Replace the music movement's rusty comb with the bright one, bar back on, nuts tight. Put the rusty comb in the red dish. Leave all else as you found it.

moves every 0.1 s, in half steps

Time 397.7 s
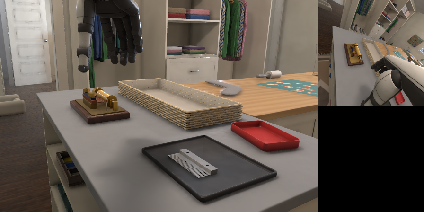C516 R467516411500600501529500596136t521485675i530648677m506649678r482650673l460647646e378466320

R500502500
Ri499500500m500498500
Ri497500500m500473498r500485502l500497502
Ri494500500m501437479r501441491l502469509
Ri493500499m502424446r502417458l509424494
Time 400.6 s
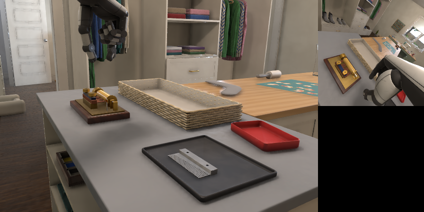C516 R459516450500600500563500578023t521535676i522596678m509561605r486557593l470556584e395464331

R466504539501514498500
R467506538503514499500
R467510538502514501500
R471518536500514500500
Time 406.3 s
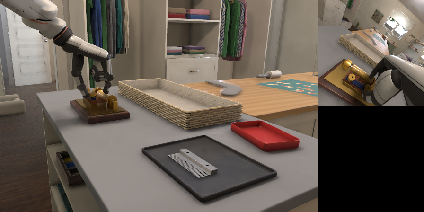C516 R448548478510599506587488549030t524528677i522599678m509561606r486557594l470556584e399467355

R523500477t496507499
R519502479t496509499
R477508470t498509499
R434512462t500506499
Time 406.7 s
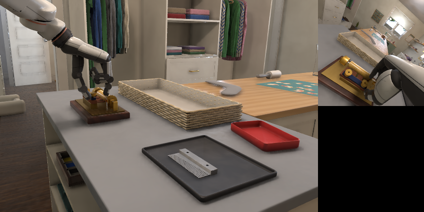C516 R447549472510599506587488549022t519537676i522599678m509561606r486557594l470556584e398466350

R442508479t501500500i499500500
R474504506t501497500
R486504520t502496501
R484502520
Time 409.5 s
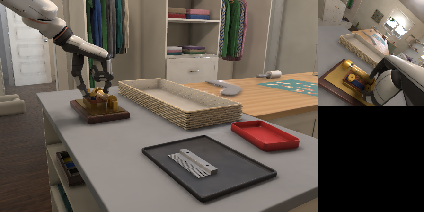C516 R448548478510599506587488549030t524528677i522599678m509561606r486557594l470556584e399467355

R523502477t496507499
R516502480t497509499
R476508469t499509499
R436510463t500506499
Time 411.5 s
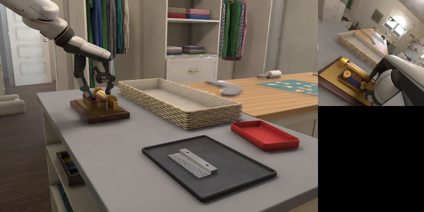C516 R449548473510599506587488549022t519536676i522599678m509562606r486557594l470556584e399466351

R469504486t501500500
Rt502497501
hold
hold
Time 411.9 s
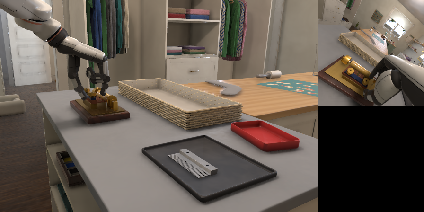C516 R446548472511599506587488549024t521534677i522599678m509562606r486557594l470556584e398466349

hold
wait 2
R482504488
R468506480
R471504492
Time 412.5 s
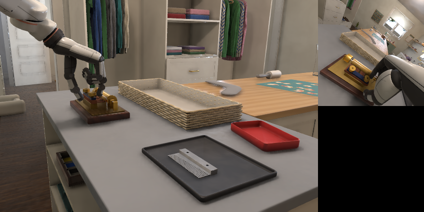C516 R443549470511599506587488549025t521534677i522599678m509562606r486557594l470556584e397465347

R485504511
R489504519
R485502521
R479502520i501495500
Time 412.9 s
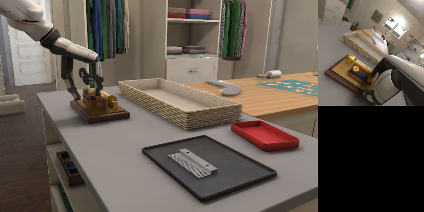C516 R440549473511599506587488548028t521534677i521605679m509562606r486557594l470556584e397466350

R485500519i501492499
R524496529i501490499
R564492534i501491499
R557494515i500498500
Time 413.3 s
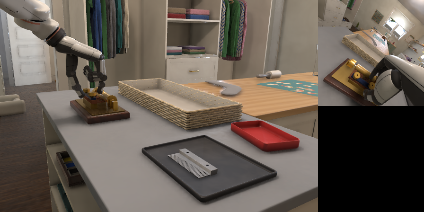C516 R445548480511599505587488549024t521534677i522597678m509561606r486557594l470556584e398467356

R527498489i499502500
R514498476t499503499
R518500474t497505499
R523500477t496506498i500501500
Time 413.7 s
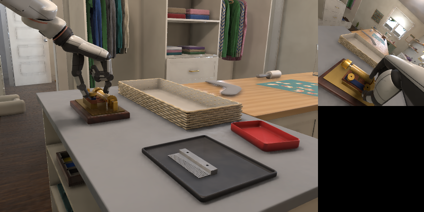C516 R449547477510599506587488549030t523529677i521598678m509562606r486557594l470556584e399467353

R516502480t496508498
R476508471t498508498
R436512463t500505500
R443508480t501499501
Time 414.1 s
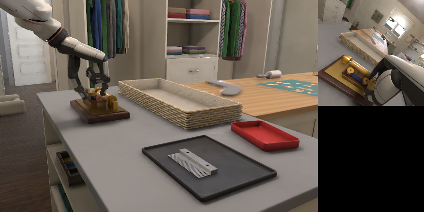C516 R444549471511599506587488549022t520537676i522599678m509562606r486557594l470556584e397465347

R474504506t502497501
R488504521
R485502521
R480502518t500499500i501495499
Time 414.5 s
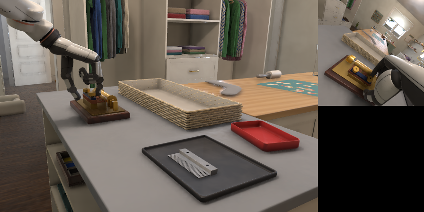C516 R441549473511599506587487548027t521534676i521604679m509562606r486557594l470556584e397466350

R486500517i501492499
R524496529i501490499
R563492536i501491499
R558494518i500498500
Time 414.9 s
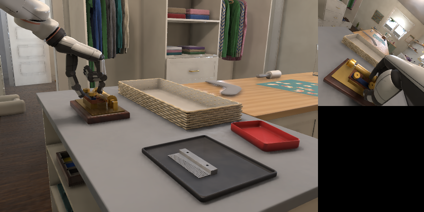C516 R445548480511599505587488549024t521534676i522597678m509561606r486557594l470556584e398467356

R527498489i499502500
R514498476
R517500473t497505499
R523500477t496507499i500501500
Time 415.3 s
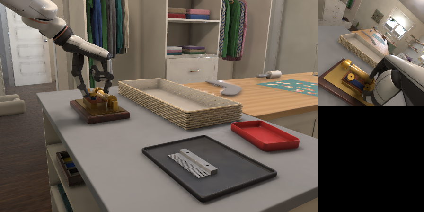C516 R449547477510599506587488549030t524529677i521598678m509562606r486557594l470556584e399467353

R516502480t496508499
R476508471t498508499
R436512463t500506499
R443508480t501499500
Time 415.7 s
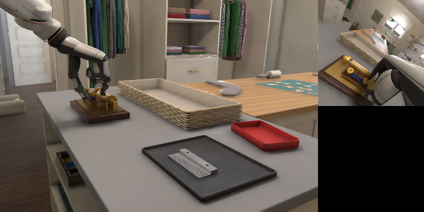C516 R446548472510599506587488549022t520536676i522599678m509562606r486557594l470556584e397465347

R474504506
R488504521t501497501
R485502521
R480502518i501495499
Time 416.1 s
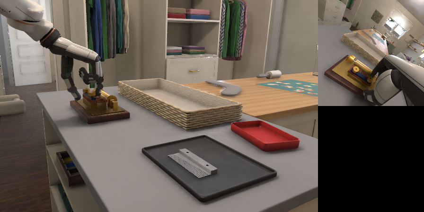C516 R440549474511599506587488548027t521534677i521604678m509562606r486557594l470556584e397466350

R484500516i501493499
R524496529i501490499
R563492536i501490499
R558494518i500497500
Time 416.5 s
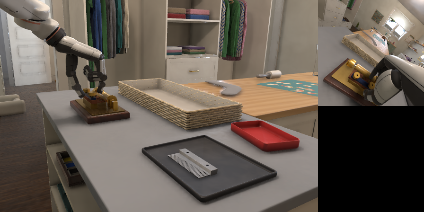C516 R445548480511599505587488549024t521534677i522597678m509561606r486557594l470556584e398467356

R527498489i499502501
R514498476
R517500475t497505499i499502500
R523500477
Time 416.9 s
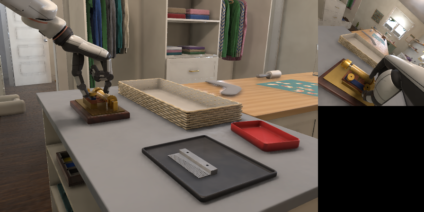C516 R449547477510599506587488549030t523529678i521599678m509561606r486557594l470556584e399467353

R519502479t497508498
R477508470t498508498
R435512465t500505499
R442508482t501499501
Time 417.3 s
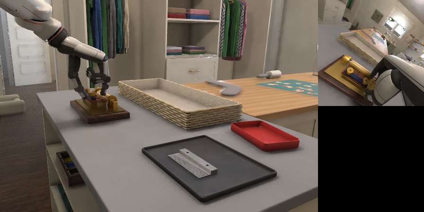C516 R447548472510599506587488549022t520536676i521599678m509562606r486557594l470556584e397465347

R472504505t501497501
R488504518
R485504521i501497500
R479502520i501495499
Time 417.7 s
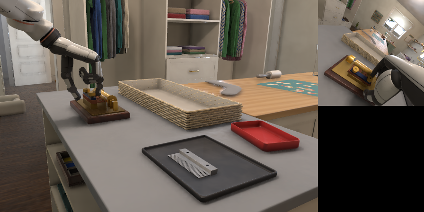C516 R441549473511599506587487548027t521534677i520604679m509562606r486557594l470556584e397466350

R483500517i502493499
R524496529i502491499
R563492536i501491499
R556494517i500498500
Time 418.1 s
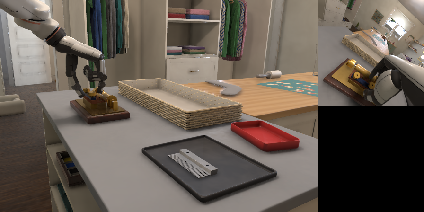C516 R445548480511599505587488549024t521534677i522597678m509561606r486557594l470556584e398467356

R527498489i499501500
R514498476i499502500
R518500474t497505499i499502500
R523500477t497506499
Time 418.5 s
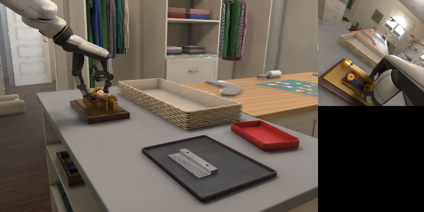C516 R449547477510599506587488549030t523529677i522598678m509561606r486557594l470556584e399467353

R520502482t497508499
R494504481t499508499
R468506480
R470504487t501499500
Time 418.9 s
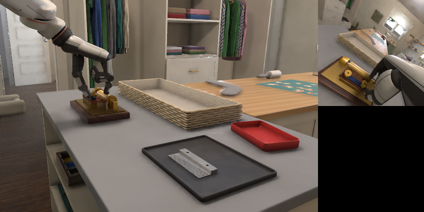C516 R449548473510599506587488549022t520537676i522599678m509562606r486557594l470556584e398466349

Rt501497500
hold
hold
hold
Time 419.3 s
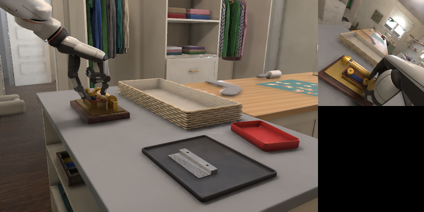C516 R446548472511599506587488549025t521534676i522599678m509562606r486557594l470556584e398466349

hold
hold
R482504488
R466506479
R471504492
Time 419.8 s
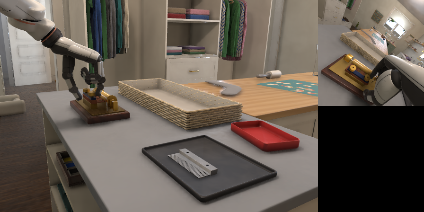C516 R442549470511599506587488549025t521534676i521600678m509562606r486557594l470556584e397465347

R483502510
R488502521
R485502521i501496500
R480502518i501494499
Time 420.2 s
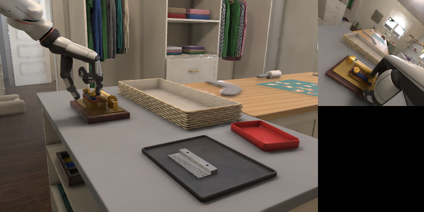C516 R440549474511599506587488548028t521534676i521605679m509562606r486557594l470556584e397466350

R486502517i501491499
R524496529i501489498
R563492536i501490499
R556492517i500498500
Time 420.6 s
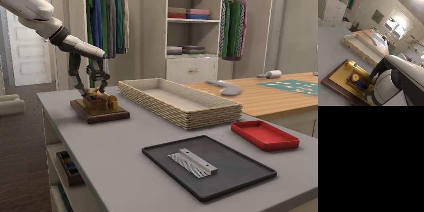C516 R446547480510599505587488549025t521533676i522596678m509561606r486557594l470556584e398467356

R527498489i499502500
R514498476t499503500i499503500
R518502474
R523502477t497506500
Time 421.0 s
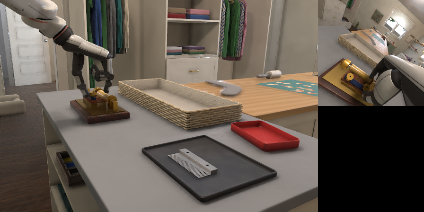C516 R449547476510599506587488549030t523529677i521598678m509562606r486557594l470556584e399467353

R518502478t497507499
R477506470t498508499
R437512464t499506499
R443510480t501500500
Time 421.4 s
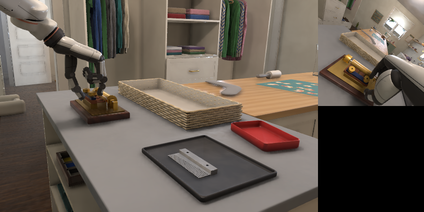C516 R442548470511599507587487548022t520537676i521599678m509562606r486557594l470556584e397465347

R474504506t501497500
R488504518
R485502521i501497500
R479502520
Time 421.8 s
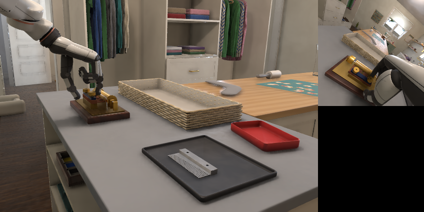C516 R440548474511599506587488548028t521534676i520605679m509562606r486557594l470556584e397466350

R485502519i502493499
R524496529i501491499
R561492535i501491499
R556494517i500498500
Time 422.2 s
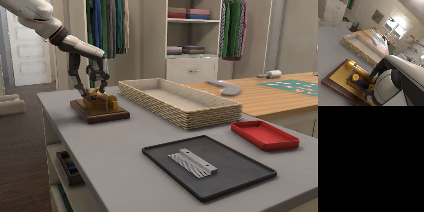C516 R446547480510599505587488549025t521533676i522597678m509561606r486557594l470556584e398467356

R528498490i499501500
R514498476t499503500i499502500
R518500474t497505500i499502500
R523502477
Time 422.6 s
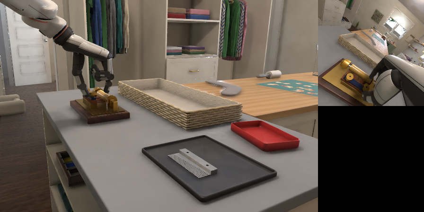C516 R449547477510599506587488549030t523529677i522598678m509561606r486557594l470556584e399467353

R520502482t497508499
R494504481t499508499
R468506480t500506499
R471504485t501500500
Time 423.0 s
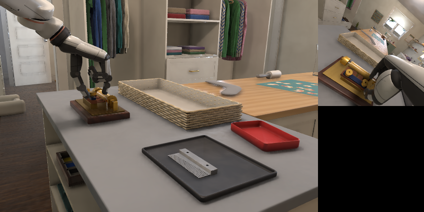C516 R447548472511599506587488549022t520537676i521599678m509562606r486557594l470556584e398466349

Rt501497500
hold
R501502498
hold
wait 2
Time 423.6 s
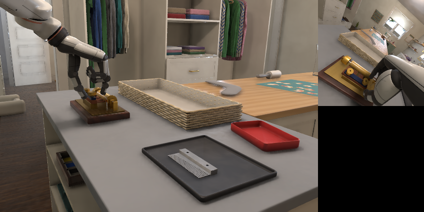C516 R447548472511599506587488549025t521534676i521599678m509562606r486557594l470556584e398466349

R496500512494508513500
R491500523488518521500
R492504519491530516500
R497504505498544506500
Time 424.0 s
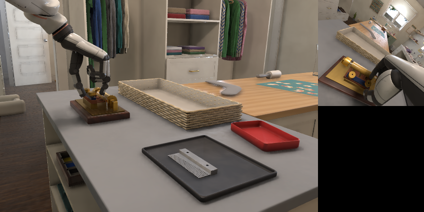C516 R445548475501600500593499537025t521534676i521599678m509562606r486557594l470556584e399468358

R498500499500550500500
R501500498500550500500
R501502498498552499500
R501502498498552499500
